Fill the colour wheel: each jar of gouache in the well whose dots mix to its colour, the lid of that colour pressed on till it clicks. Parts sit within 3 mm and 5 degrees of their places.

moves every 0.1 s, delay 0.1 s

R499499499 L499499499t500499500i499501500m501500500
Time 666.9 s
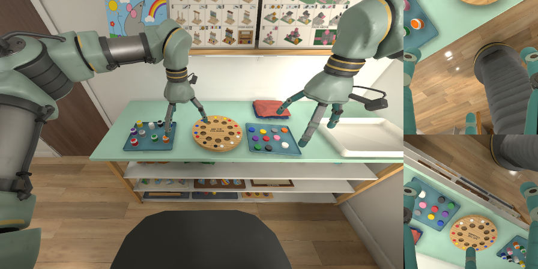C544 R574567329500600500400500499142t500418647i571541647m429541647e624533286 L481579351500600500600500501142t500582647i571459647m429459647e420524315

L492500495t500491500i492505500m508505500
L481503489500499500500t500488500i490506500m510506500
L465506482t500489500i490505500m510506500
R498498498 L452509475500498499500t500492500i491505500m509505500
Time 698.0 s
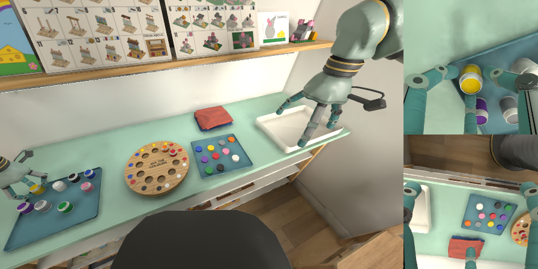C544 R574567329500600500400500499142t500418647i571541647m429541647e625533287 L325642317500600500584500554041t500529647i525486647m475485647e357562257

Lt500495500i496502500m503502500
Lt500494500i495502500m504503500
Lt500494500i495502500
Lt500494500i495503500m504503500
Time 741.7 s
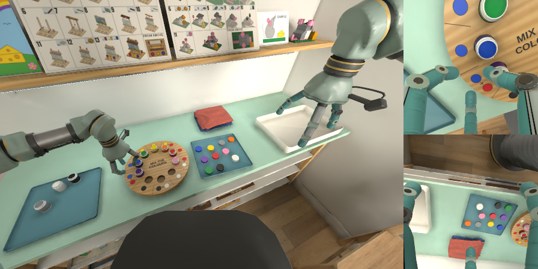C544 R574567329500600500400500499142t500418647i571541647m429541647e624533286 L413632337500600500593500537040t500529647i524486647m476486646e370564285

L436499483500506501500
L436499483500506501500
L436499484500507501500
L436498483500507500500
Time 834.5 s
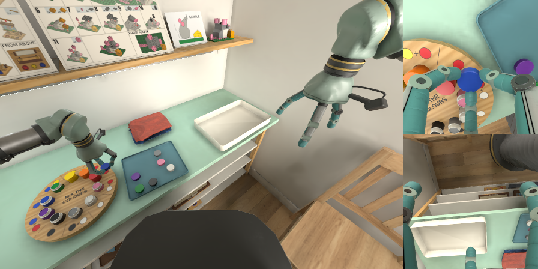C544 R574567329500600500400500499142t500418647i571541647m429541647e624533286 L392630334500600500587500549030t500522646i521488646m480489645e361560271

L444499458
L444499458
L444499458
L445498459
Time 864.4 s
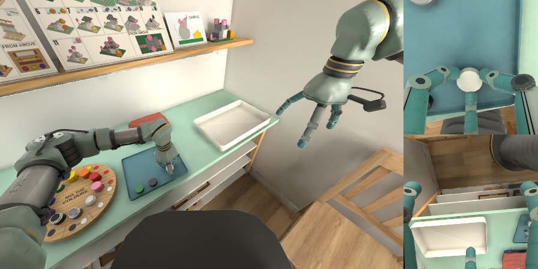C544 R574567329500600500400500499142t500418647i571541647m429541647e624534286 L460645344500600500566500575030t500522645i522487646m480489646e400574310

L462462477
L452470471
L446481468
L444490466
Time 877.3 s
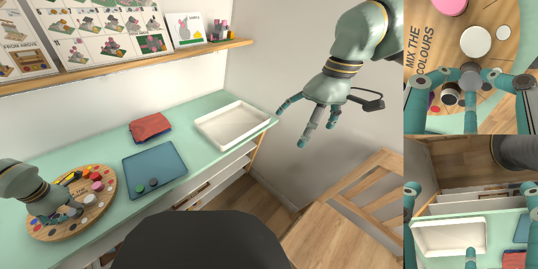C544 R574568329500600500400500499142t500418647i571541647m429541647e624534287 L383637293500600500600500501030t500524646i520488645m480489645e353556233

L499515498t500460470i455527454m544526456
L499517497i455527455
Lt500462472i455527455m544526456
Lt500463473i456527456m544526457
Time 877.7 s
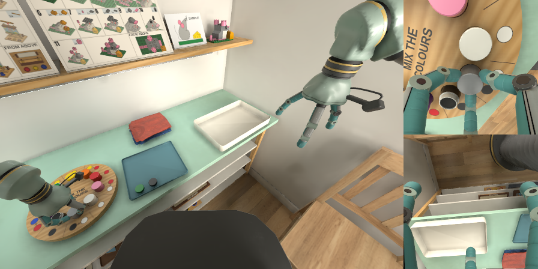C544 R574568330500600500400500499142t500418647i571541647m429541647e623534287 L382639294500600501600500502028t500521644i519488644m481489644e352556234

L498513497t500463474
hold
L498513497
L498512497
L499506498
L499500498t500470482i463523470m537522471
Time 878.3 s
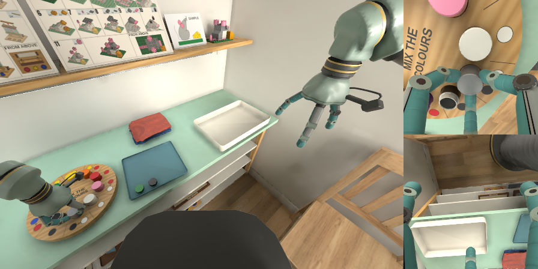C544 R574568330500600500400500499142t500418647i571541647m429541647e623534288 L382639294500600501600500502028t500521644i519488644m481489644e352556234

L499499498t500489495i485509493m515509493
Lt500501500i499500500m500500501
Lt500501500i501499500m499499500
Lt500502500i501498500m498499500
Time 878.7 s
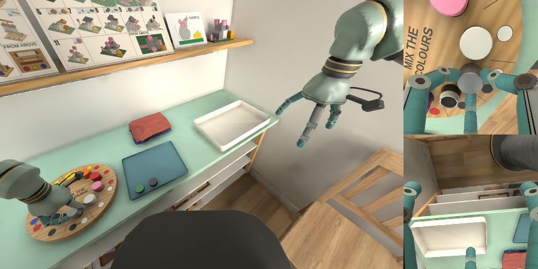C544 R574568330500600500400500499142t500418647i571541647m429541647e624534287 L383638293500600500600500502031t500524644i521488645m480488645e353556233

Lt500502500i502498500m497498500
L500500499t500510501i509495501m490494501
Lt500513501i511495501
Lt500510502i508496501
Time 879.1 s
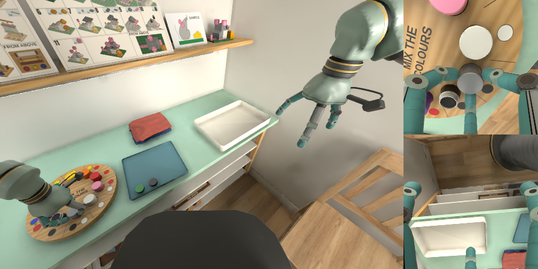C544 R574568329500600500400500499142t500418647i571541647m429541647e624534287 L383639293500600500600500502040t500528645i524485645m476486645e353556233

Lt500504501m496498501
L501496499t500500501
L501486499
L504476501
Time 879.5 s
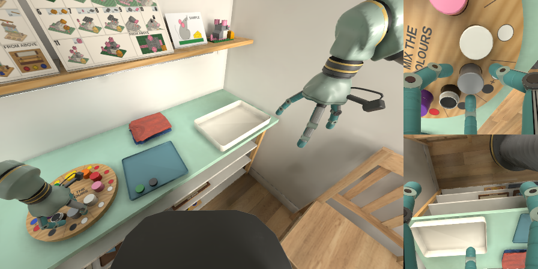C544 R574567329500600500400500499142t500418647i571541647m429541647e624534287 L383638293500600500600500501057t500537646i532481646m469482646e353556233

L520476510
L538484520
L553493529
L558497531t500496500i497502500m503502500
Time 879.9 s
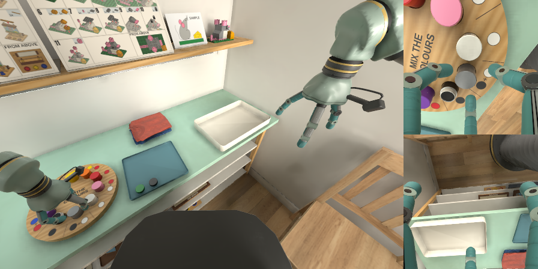C544 R574567330500600500400500499142t500418647i571541647m429541647e624534287 L388632296500600500600500501057t500537647i532481646m468482647e353556237

L559499532t500495500m504503500e514506571
L559499531t500495500i496503500
L558499530t500497500i497502500m503502500
L558498530t500490497i488507496m512507496
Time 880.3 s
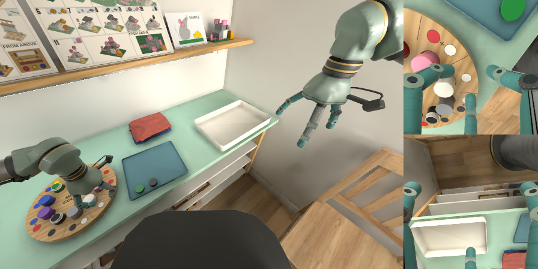C544 R574567329500600500400500499142t500418647i571541647m429541647e624534287 L408631307500600500600500501049t500532647i529483646m471484646e357558260

L558499530t500499500i498501500m501501500
L557500530t500492498i490506497m510506497
L556502529t500504502i504498502m496497502
L551505527
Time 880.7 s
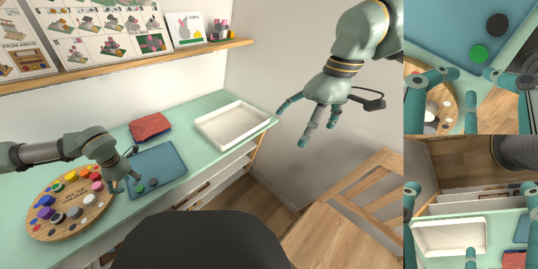C544 R574567329500600500400500499142t500418647i571541647m429541647e624533286 L428631318500600500600500501036t500527646i522487645m477487645e368560283

L539509520t500505501m494496502
L525513513i503498501
L512510505
L504505501
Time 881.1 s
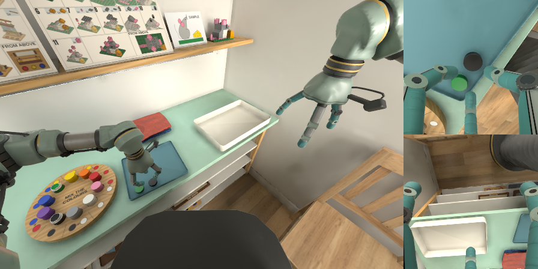C544 R574567329500600500400500499142t500418647i571541647m429541647e624533286 L443634325500600500600500501043t500530647i526485646m474485647e380564297

hold
hold
hold
L499511500
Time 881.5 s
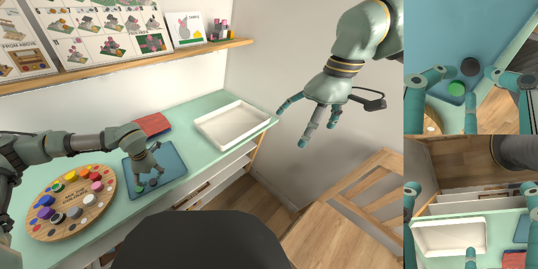C544 R574567329500600500400500499142t500418647i571541647m429541647e624533286 L444636326500600500600500502044t500530646i526485647m474485647e381565298

L499522500
L499528499
L500524499
L500516499
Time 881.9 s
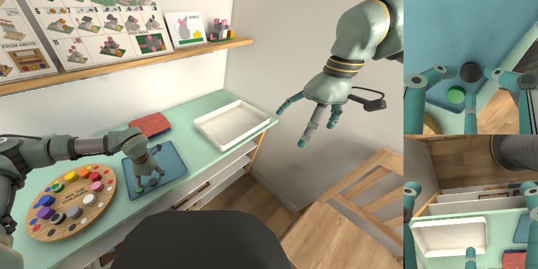C544 R574567329500600500400500499142t500418647i571541647m429541647e624533286 L444642326500600500600500501044t500530646i526485647m474485647e381568298

L500509499
L500503499
hold
Lt500496500i497502500m504502500
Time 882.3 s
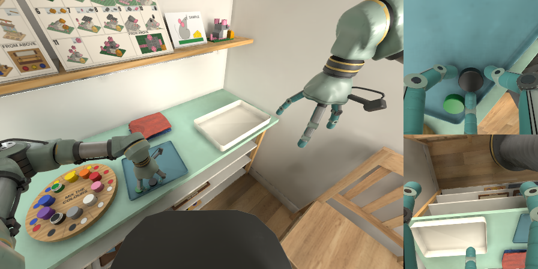C544 R574567329500600500400500499142t500418647i571541647m429541647e624533286 L444646326500600500600500501044t500530646i526485647m474485647e382571298

Lt500489500i490506500m510506500
Lt500496499i494503498m505503498
Lt500491497i486508495m514508495
Lt500486494i481511490m522513490
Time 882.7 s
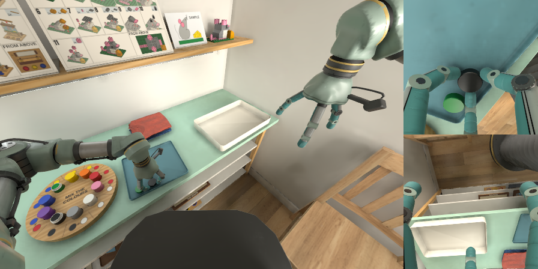C544 R574567329500600500400500499142t500418647i571541647m429541647e624533287 L444646326500600500600500502034t500523646i521488647m476486647e382571298

Lt500484493i481511490m522512490
L500498499t500486494
L498487498
L493475496500501500500
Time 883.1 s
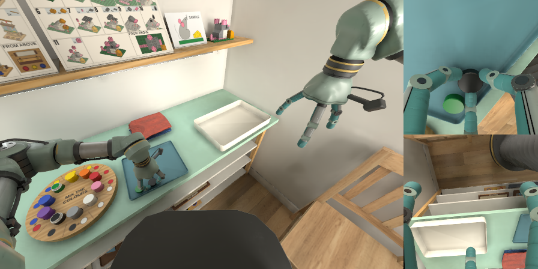C544 R574567329500600500400500499142t500418647i571541647m429541647e624533286 L444646326500600500600500501030t500522645i520489645m478488646e382571298

L481462490500503500500m520511491
L467460482500505500500
L454466475500507500500
L446476471500508500500
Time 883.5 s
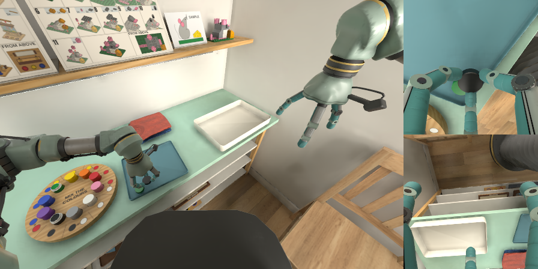C544 R574567329500600500400500499142t500418647i571541647m429541647e624533286 L439636324500600500600500499030t500522645i520490645m478488646e376564293

L442487469500509500500
L441493469500510500500
L441497468500510500500
L441499468500510500500
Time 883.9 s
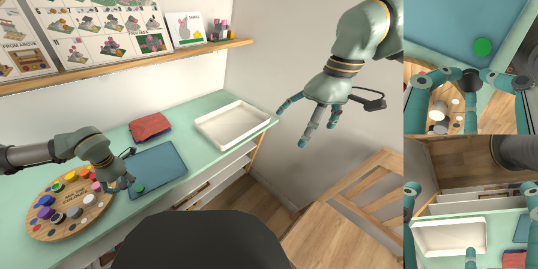C544 R574567329500600500400500499142t500418647i571541647m429541647e624533286 L420630314500600500599500488030t500522645i520490645m478488646e363558274

L441499469500510501500
L441499469500510501500
L441499469500510501500
L441499469499509500500t500486494i481509491m520512490
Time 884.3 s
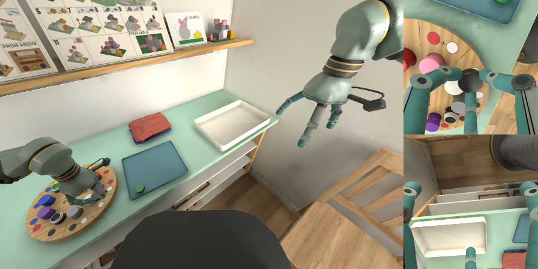C544 R574567329500600500400500499142t500418647i571541647m429541647e624533287 L399630304500600501597500476030t500522645i520490645m478488646e355557250

L442499469499509500500
L446498471500509500500
L457499477500508501500
L470499484500506501500e503500476
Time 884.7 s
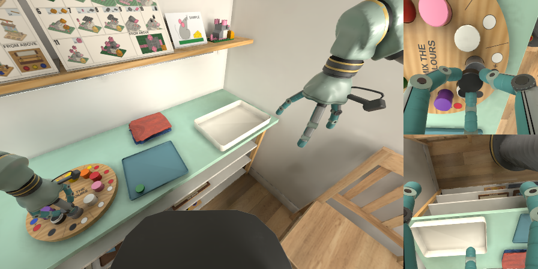C544 R574567329500600500400500499142t500418647i571541647m429541647e624533287 L379630293501600500594499466030t500522645i520489645m478488646e353555229

L484499491e502502489
L492498495
hold
hold
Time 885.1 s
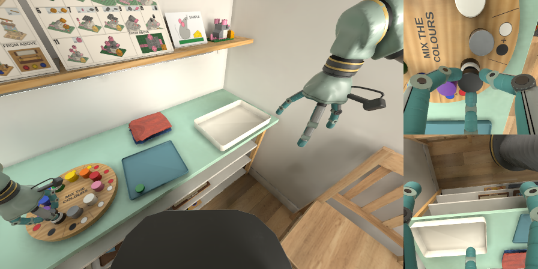C544 R574567330500600500400500499142t500418647i571541647m429541647e624533287 L370630289500600500592500461030t500522645i520489645m478488646e354555222

hold
L501499499
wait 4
L502505499i482510491
L502511499
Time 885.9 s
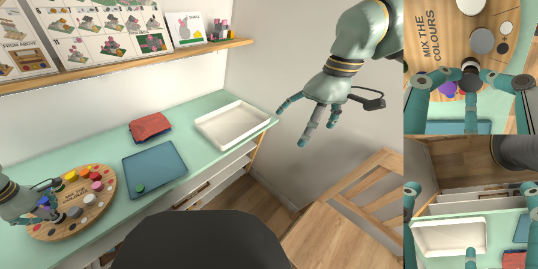C544 R574567329500600500400500499142t500418647i571541647m429541647e624533287 L370630289500600500592500461030t500522645i520489645m478488646e353555222

L502514499
L501512500
L500509500
L500507499
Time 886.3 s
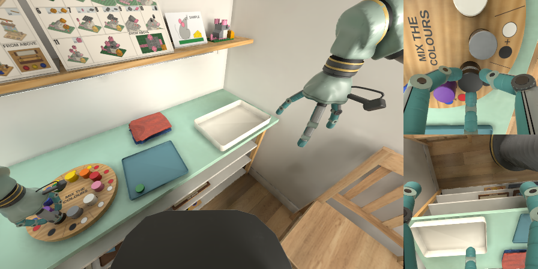C544 R574567329500600500400500499142t500418647i571541647m429541647e624533287 L371635289500600500592500461030t500522645i520489645m478488646e353555224

hold
L501501499
hold
hold
hold
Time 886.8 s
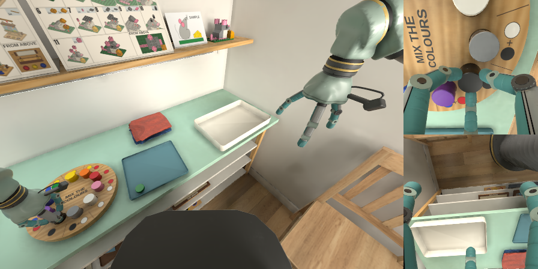C544 R574567329500600500400500499142t500418647i571541647m429541647e624533287 L370636289500600500592500461030t500522645i520489645m478488646e353555224

L500505499t500475487i470517480m533519478
L500511498t500463475i457525461m545526458
L500515498t500461471i455526455m547527452
L499516498m546527453
L499515498i454525454m546527454
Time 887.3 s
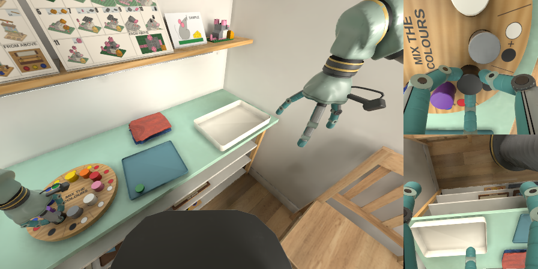C544 R574567330500600500400500499142t500418647i571541647m429541647e624533287 L370638289500600500592500461028t500520644i520490645m480487645e353555225

Lt500463473i454525455m545528455
hold
hold
hold
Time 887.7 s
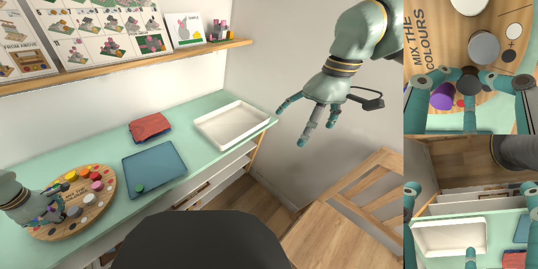C544 R574567330500600500400500499142t500418647i571541647m429541647e623533288 L370638290499600501592501461028t500520643i520490644m480486644e352555226

L499506499
L499500499t500471482i462521470m538524470
L500499500t500489495i484509493m516510493
Lt500501500i500500501m501500500
L500500499t500501500i501499500m500499500
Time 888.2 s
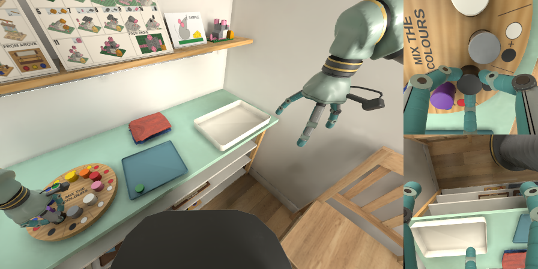C544 R574567330500600500400500499142t500418647i571541647m429541647e624533287 L370638289500600500592500461029t500521644i520490645m480487645e353555225

Lt500502500i502499500m499498500
Lt500503500i503498500m498498500
Lt500512501i510494500m491495500
Lt500514502i510493501m491496501
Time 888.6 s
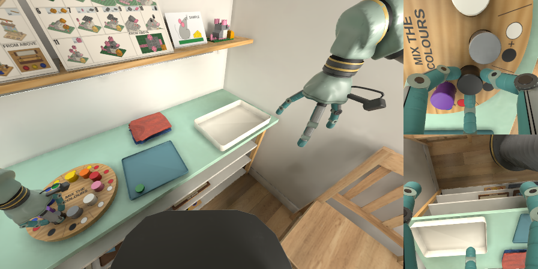C544 R574567330500600500400500499142t500418647i571541647m429541647e624533287 L370638289500600500592500461035t500524644i523488646m477485646e353555225

Lt500510502i507495501
hold
L501496499i501499500
L501485499m499500500
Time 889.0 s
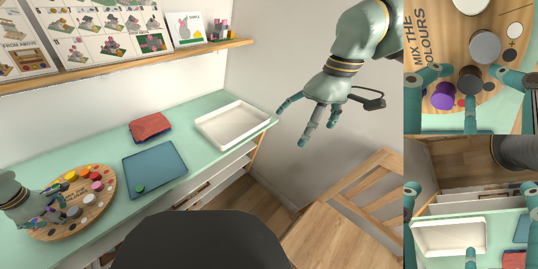C544 R574567329500600500400500499142t500418647i571541647m429541647e624533287 L370638289500600500592500461057t500537646i532482647m469481647e353555225

L503474500
L513475505500498500500
L526485511500495500500
L542495520500492500500
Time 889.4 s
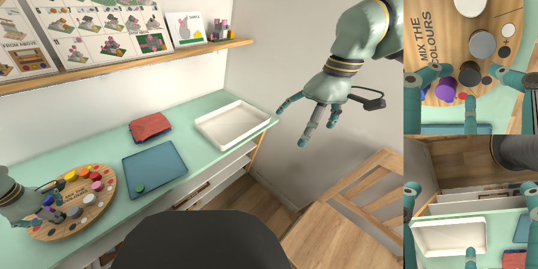C544 R574567329500600500400500499142t500418647i571541647m429541647e624533287 L371632289500600500592500461058t500537646i532482646m468481647e353555224

L553498526500490500500t500496500i497502500m504502500
L560499529500488500500t500495500i496502500m504503500
L562499529500488500500m504503500e506503566
L562499529500488500500t500499500i499500500m500501500e510502570
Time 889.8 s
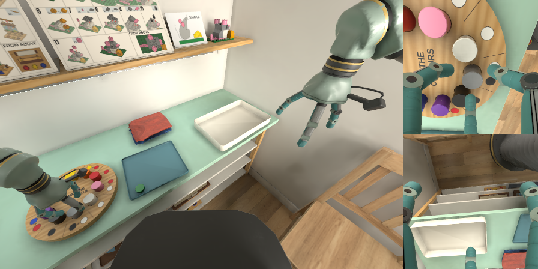C544 R574567330500600500400500499142t500418647i571541647m429541647e624533287 L388631298500600500596500472052t500534646i530483646m470483647e353556238

L562498529501488500500t500490497i487507496m513508495e516502571
L562499529501488500500t500498500i498501500m502501500e521502572
L562499529501487500500t500490497i488507496m512507496e526505570
L560501528500488499500t500504502i504498502m495497502
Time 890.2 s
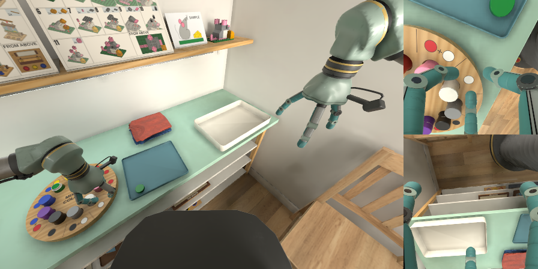C544 R574567329500600500400500499142t500418647i571541647m429541647e624533287 L409631308499600500599501486036t500527645i522487645m478488644e358557262

L555505526500489499500
L542510520500492499500
L528513513500494500500m497498501
L514510506
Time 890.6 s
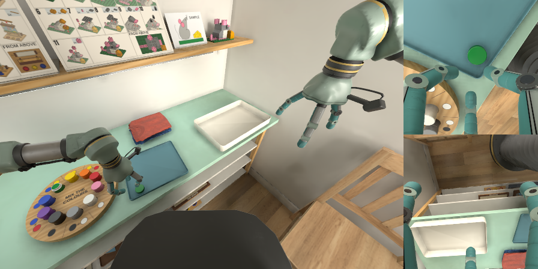C544 R574568329500600500400500499142t500418647i571541647m429541647e624534286 L428633317500600500600500499043t500530647i525486646m474486646e368560283

L505505501
hold
hold
hold
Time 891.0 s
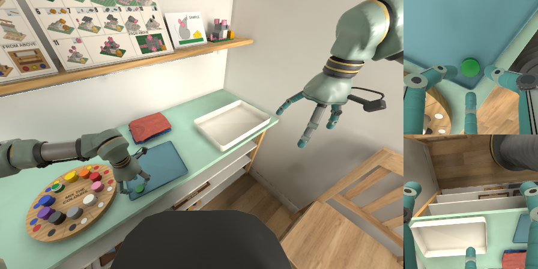C544 R574567329500600500400500499142t500418647i571541647m429541647e624534286 L432636319500600500600500502044t500531647i526485647m474485646e371562287

hold
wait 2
L499499499
hold
hold
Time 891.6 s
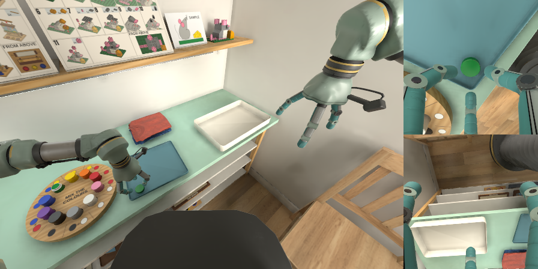C544 R574567329500600500400500499142t500418647i571541647m429541647e624534286 L432636319500600500600500502044t500531647i526485647m474485646e371562287

hold
L500510499
L500522499
L500528499
L500524500
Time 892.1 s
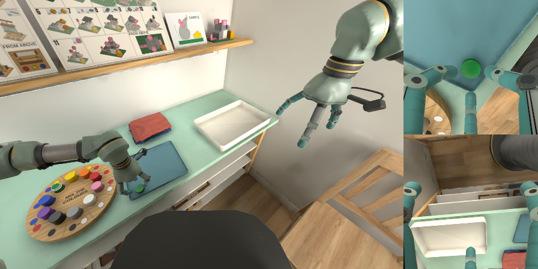C544 R574567329500600500400500499142t500418647i571541647m429541647e624534286 L431639319500600499600500502044t500531647i526485647m474485646e371564287

L500515500
L500509499
hold
hold
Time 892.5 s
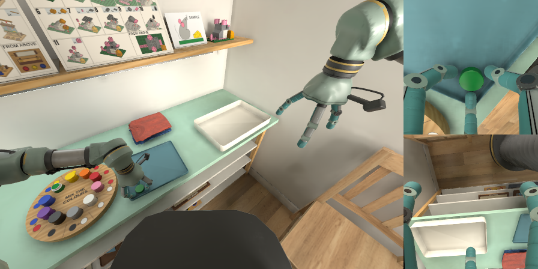C544 R574567329500600500400500499142t500418647i571541647m429541647e624534286 L431646319500600500600500502044t500531647i526485647m474485646e372568287

hold
Lt500495500i497502500m503502500
Lt500489500i490506500m510506500
Lt500493498i492505498m508504498
L499500499500500500500t500486494i484509493m516509493
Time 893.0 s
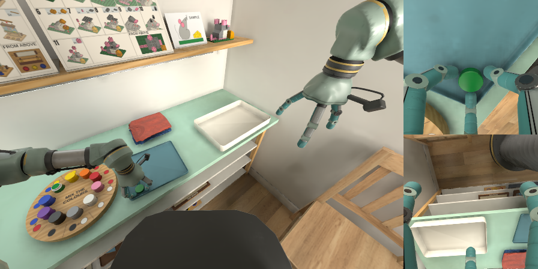C544 R574567329500600500400500499142t500418647i571541647m429541647e624534286 L432646319500600500600500502039t500528647i523487647m476487647e372568287

Lt500483492i480511489m520511489
Lm519511490
L500497499t500485494
L498487499
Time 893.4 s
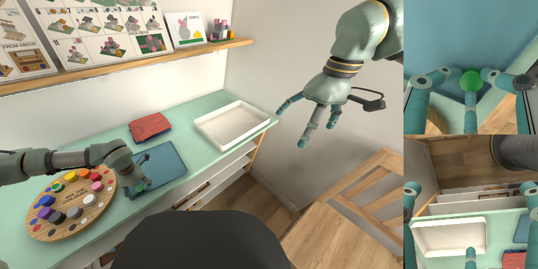C544 R574567329500600500400500499142t500418647i571541647m429541647e624534286 L431646319500600500600500502030t500524646i520489646m480488646e372568287

L493475499
L479463499501501500500
L463460498500502500500
L449466497500503500500
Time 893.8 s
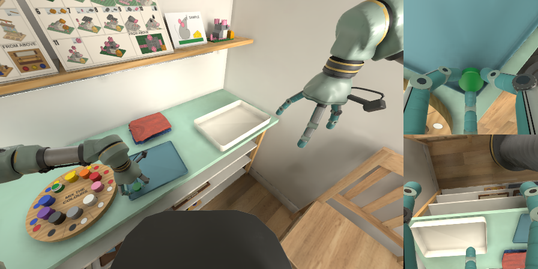C544 R574568329500600500400500499142t500418647i571541647m429541647e624534286 L429640319500600500600500501030t500524646i520489646m480488646e370564285

L440476497500503500500
L435487497500503500500
L433493498500503500500
L433497498500503500500
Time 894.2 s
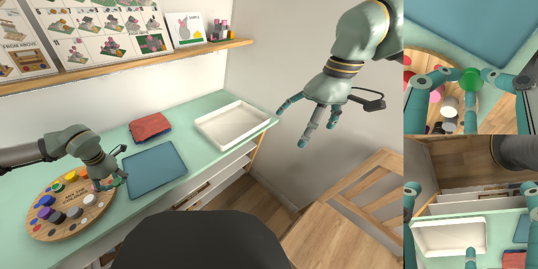C544 R574567329500600500400500499142t500418647i571541647m429541647e624534287 L410631318500600500600500498030t500524646i520489646m480488646e361557270

L434498498500503500500
L434499498500503501500
L434499497500503501500
L434498497500504501500
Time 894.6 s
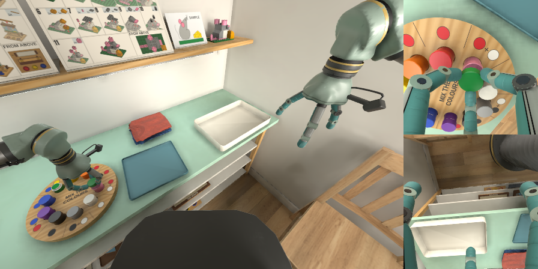C544 R574567329500600500400500499142t500418647i571541647m429541647e624534287 L387630318501600500600499495030t500524646i520489646m480488646e356556256

L434498497
L436498498500504501500m518512490
L440499498
L452499498500503501500
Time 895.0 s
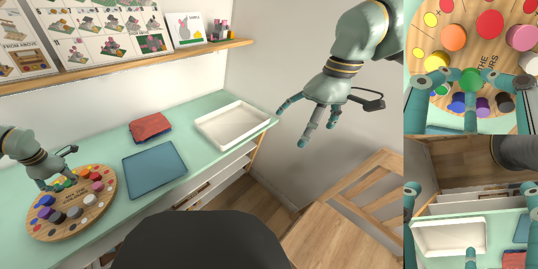C544 R574567329500600500400500499142t500418647i571541647m429541647e624534287 L364630318500600500600499491030t500524646i520489646m480488646e354556249

L466499498
L482498498
L491498499
hold
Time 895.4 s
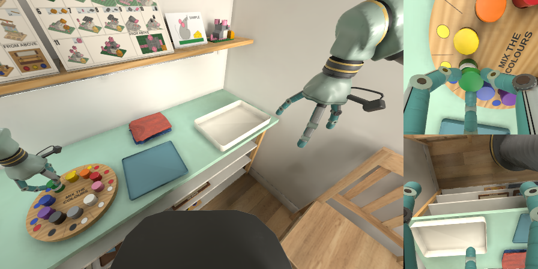C544 R574567329500600500400500499142t500418647i571541647m429541647e625534287 L350630317500600500599500488030t500524646i520489646m480488646e354556248

hold
hold
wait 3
L502498499
hold
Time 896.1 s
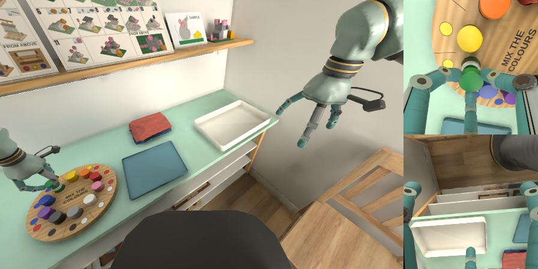C544 R574567329500600500400500499142t500418647i571541647m429541647e625534287 L349630317500600500599500488030t500524646i520489646m480488646e354556249

hold
hold
L500504499
L500511499
L500514499
